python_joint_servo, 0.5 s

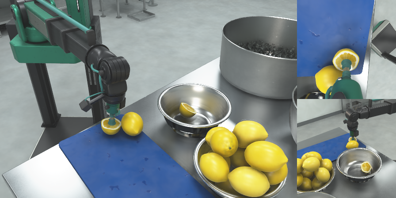R joints -37 92 100 155 -6 -96 72, 638 421 47, 1 -12 -99, -58 -81 9, 40. Torso joints 610. Camera 1295 557 618, -81 -3 -58, -3 100 0
arm.servo_j([-0.649, 1.610, 0.100, 0.155, -0.104, -1.674, 1.265])
arm.gripper.move(0.040)
torso.move(0.610)

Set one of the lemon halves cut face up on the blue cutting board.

arm.servo_j([-0.648, 1.653, 0.102, 0.156, -0.104, -1.716, 1.259])
